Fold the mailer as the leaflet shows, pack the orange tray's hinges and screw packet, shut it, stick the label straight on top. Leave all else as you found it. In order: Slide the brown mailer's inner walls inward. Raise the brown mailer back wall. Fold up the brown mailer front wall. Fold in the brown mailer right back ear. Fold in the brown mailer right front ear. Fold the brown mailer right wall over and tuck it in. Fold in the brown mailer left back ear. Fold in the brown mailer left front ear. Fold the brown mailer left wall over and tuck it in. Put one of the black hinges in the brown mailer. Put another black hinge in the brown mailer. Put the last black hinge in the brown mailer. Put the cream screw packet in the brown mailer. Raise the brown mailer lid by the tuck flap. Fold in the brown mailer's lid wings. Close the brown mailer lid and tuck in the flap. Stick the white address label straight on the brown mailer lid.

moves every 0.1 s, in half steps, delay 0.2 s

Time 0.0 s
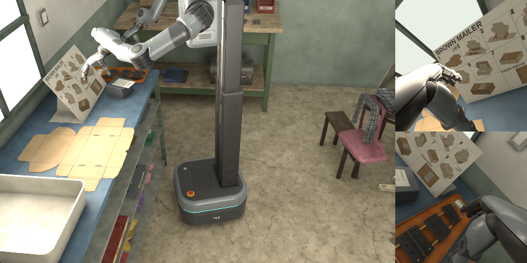C537 R388736782500600500402500481096t517487622i529606624m506607625r482607621e470625810 L362721670500600500598500519096t517513622i529394623m506393625r482393621e436663600

hold
R500504500 L500504500
R500514500e500514500 L500514500e500514500
R500526500e500526500 L500526500e500528500
R499538498e500538500 L500538500e500538500
R499548498e498548501 L500548500e500542500
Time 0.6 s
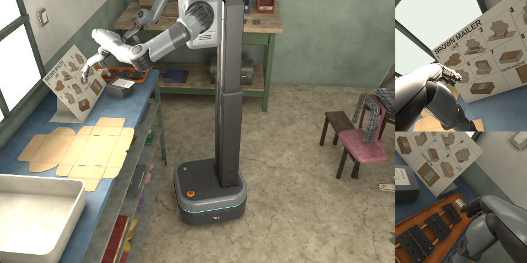C537 R388738782500600500402500481096t517487622i529606623m506607625r482607621e470626810 L362724670500600500598500519096t517513622i529394623m506393625r482393621e436665600

R500552500e498552501 L500550500e501546502
R500544500e500546500 L500544500e500542500
R500542500e500544500 L500542500e500542500
R500542500e500542500 L502540499e500542500
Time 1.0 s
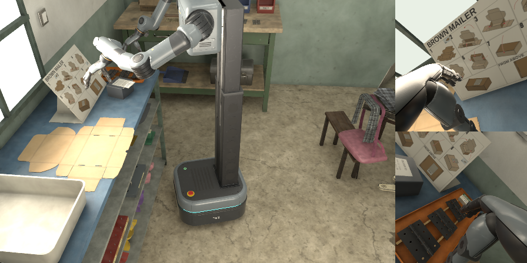C537 R388748782500600500402500481096t517487622i529606623m506607625r482607621e470636810 L362734670501600500598500519096t517513622i529394623m506393625r482393621e436674600

R500540500e500540500 L502540499e500542500
R502542499e500542500 L500542500e500542500
R500540500e500540500 L500540500e500542500
R500538500e500540500 L500540500e500540500
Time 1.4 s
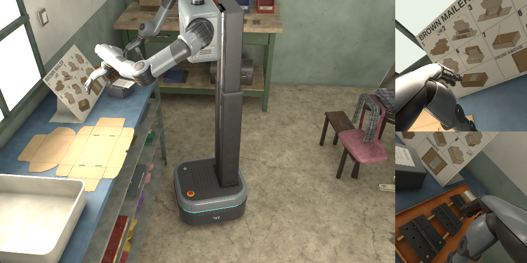C537 R388758782500600500402500481096t517487622i529606623m506607625r482607621e470646810 L362743670500600500598500519096t517513622i529394623m506393625r482393621e436683600

R500538500e500538500 L500538500e500538500
R499538498e500540500 L500538500e500538500
R499536498e500536500 L500536500e500538500
R500528500e501528497 L500528500e499536498
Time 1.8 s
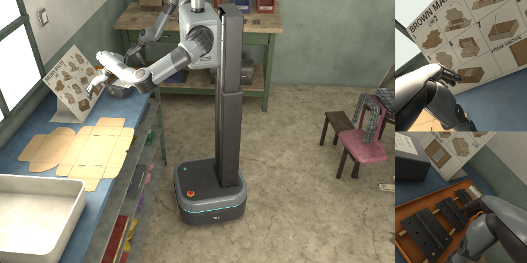C537 R388767782500600500402500481096t517487622i529606623m506607625r482607621e470657810 L362753670500600500598500519096t517513622i529394623m506393625r482393621e436694600

R501516502 L500516500e499524498
hold
L502498499
hold
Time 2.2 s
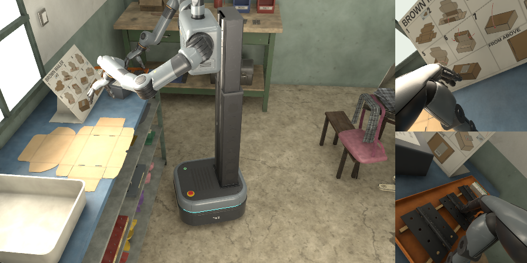C537 R388772782500600500402500481096t517487622i529606623m506607625r482607621e470661810 L362757670500600500598500519096t517513622i529394623m506393625r482393621e436699600

R500500500
hold
hold
Rm500499500e506506501
Re512510504
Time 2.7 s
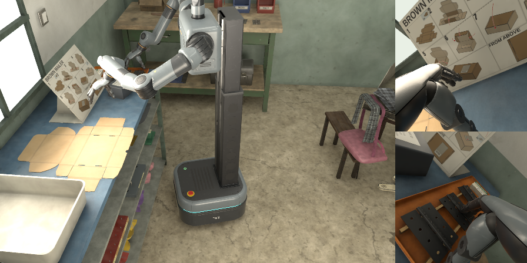C537 R388771782500600500402500481096t517487622i529606623m506608624r482607621e470661810 L362757670500600500598500519096t517513622i529394623m506393625r482393621e436699600

Re515512504
Re515514504
Re518514505
Re514516503
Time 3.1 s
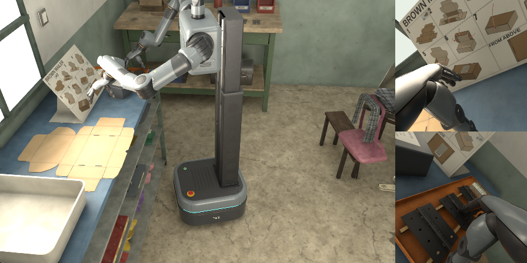C537 R388771782500600500402500481096t517487622i529606623m506607624r482607621e473663811 L362757670501600500598500519096t517513622i529394623m506393625r482393621e436699600

Re517518503
Re519520504
Re521526503
Re524526503
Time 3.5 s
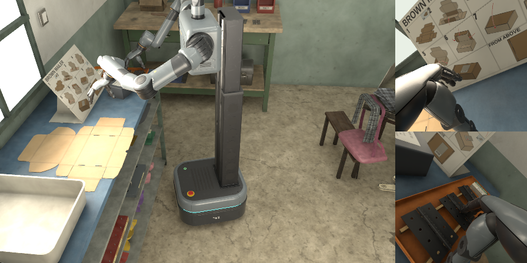C537 R388771782500600500402500481096t517487622i529606623m506607624r482607621e476666811 L362757670501600500598500519096t517513622i529394623m506393625r482393621e436699600

R500500500e526532502
Re527536501
Re530544499
Re534548496
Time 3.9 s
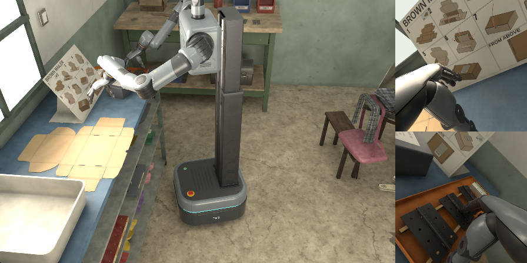C537 R388771782500600500402500482096t517487622i529606623m506607624r482607621e481672812 L362757670500600500598500519096t517513622i529394623m506393625r482393621e436699600

Re534550494
Re535560488
Re536568483
Re535572476
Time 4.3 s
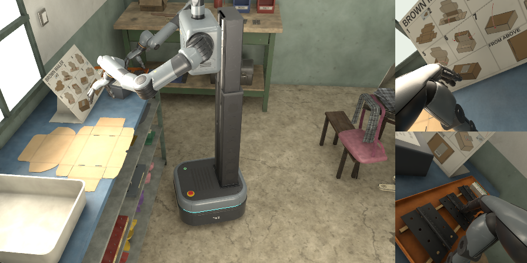C537 R388772782500600500402500481096t517487622i529606623m506607624r482607621e490686810 L362757670500600500598500519096t517513622i529394623m506393625r482393621e436699600

R500498500e533576470
Rt500501500i500499500m500498500r500499500e530576465 Lt500499500i500501500m500501500r500501500
R499482498t500506501i499494501m500493500r501493500e520546477 L507484488t500494502i499506501m500507500r501507500
R499456498t500511501i499489501m500488500r501488500e509504496 L515464473t500489502i499511501m500512500r501512500
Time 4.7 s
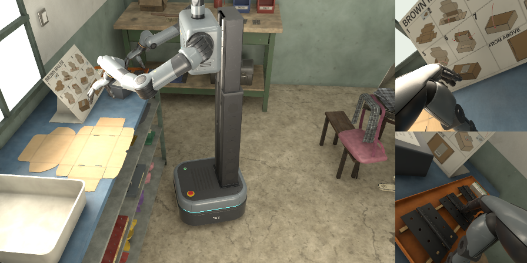C537 R388771782500600500402500481096t517487622i529606624m506607624r482607621e496698806 L363757670501600500598500519096t517513622i529394624m506393625r482393621e436699600

R499434498t500515501i499486501m500487500r501489500 L520452465t500486501i499514501m500512500r501512500
R498422494t500515500i499488500m500487500r501489500 L523450463t500487500i499512500m500512500r501512500
R494416492t500514500i499488500m500488500r501488500 L520450462t500491499i499512500m500512500r501512500
R493412490t500507500i499490500m500489500r501488500 L521450464t500490500i499510500m500512500r501512500
